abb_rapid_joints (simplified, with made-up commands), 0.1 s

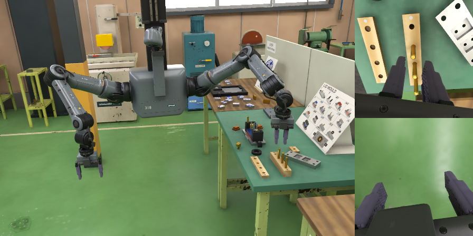R joints -36 127 8 124 -46 7 142, 369 -392 784, 0 0 -100, 0 -100 0, 94. L joints -39 139 14 78 -61 42 93, 526 524 947, 1 0 -100, 33 94 0, 28. Torso joints 268. Base. Camera 1718 -104 1574, -93 11 -36, 14 99 -4
T_ROB_R: MoveAbsJ [-36.1,126.7,7.7,124.4,-46.5,6.7,141.6], v10, fine, tool0;
T_ROB_R: g_MoveTo 94.0;
T_ROB_L: MoveAbsJ [-39.1,138.5,13.7,78.2,-60.7,42.1,93.4], v10, fine, tool0;
T_ROB_L: g_MoveTo 28.1;
Set_torso [267.7];
Set_base [0.0,0.0,0.0];

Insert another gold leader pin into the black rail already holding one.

T_ROB_R: MoveAbsJ [-35.8,126.5,7.3,124.7,-46.6,6.5,141.5], v60, fine, tool0;
T_ROB_L: MoveAbsJ [-38.8,138.2,13.7,78.8,-60.8,41.8,93.6], v60, fine, tool0;
Set_base [3.9,1.8,0.0];
